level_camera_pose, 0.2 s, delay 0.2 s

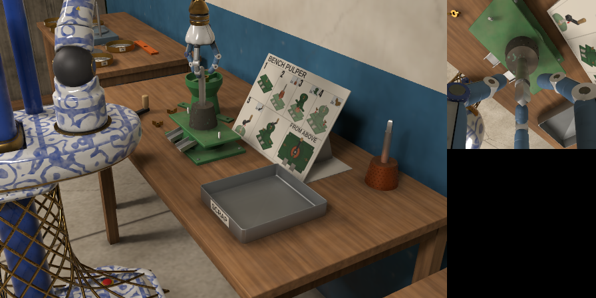R -77 524 1547, 0 100 0, 74 0 -67, 44, tips 0 -29 147, 26 15 147, -26 15 147. Base. Camera 1564, -1 46 89, 100 1 0
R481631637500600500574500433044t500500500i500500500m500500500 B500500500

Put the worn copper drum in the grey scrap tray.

R481641637500600500574500433027t500511500i493496500m507495500
